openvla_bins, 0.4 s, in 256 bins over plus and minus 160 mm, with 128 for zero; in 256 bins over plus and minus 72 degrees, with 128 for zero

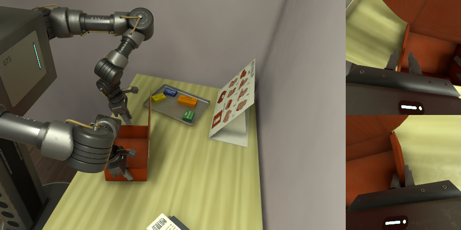R -173 243 1065, 36 70 61, 5 64 -76, 9. L -200 21 1197, 28 71 64, 5 66 -75, 28. Base. Camera 917, 8 -76 -64

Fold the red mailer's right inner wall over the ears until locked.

145 117 144 127 143 141 17 137 95 149 129 129 131 65 128 128 128
